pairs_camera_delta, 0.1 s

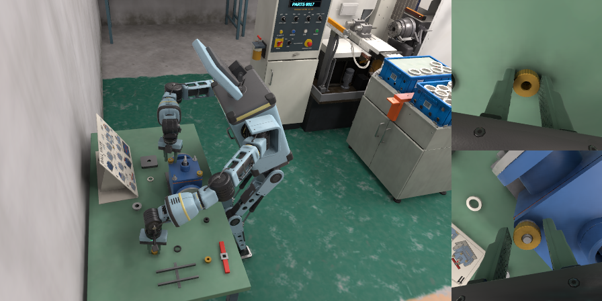R -279 46 1789, -8 77 63, 99 15 -6, 38. L -312 440 1548, -9 78 62, -100 -6 -6, 28. Base. Camera 1357, 8 -77 -63

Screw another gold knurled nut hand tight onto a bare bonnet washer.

R: position x=+0 y=+1 z=-1 rotation rx=-0.5 ry=+4.6 rz=+3.8 grip=-13 | L: position x=+0 y=+1 z=+1 grip=-28 | base forward=+0 left=+0 turn_left=+0.0
